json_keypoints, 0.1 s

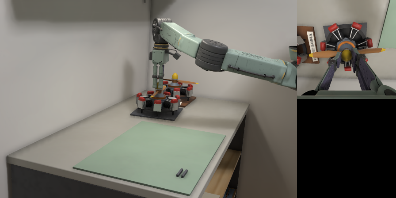R 798 -47 135, -1 0 -100, -4 100 0, 28. Base. Camera 262 1408 442, 36 -90 -24, -92 -38 5
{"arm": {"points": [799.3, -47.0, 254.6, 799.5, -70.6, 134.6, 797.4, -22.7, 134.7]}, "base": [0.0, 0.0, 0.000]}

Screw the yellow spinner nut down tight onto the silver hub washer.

{"arm": {"points": [799.9, -46.1, 253.8, 800.5, -77.4, 133.7, 797.7, -14.1, 133.9]}, "base": [0.0, 0.1, 0.000]}
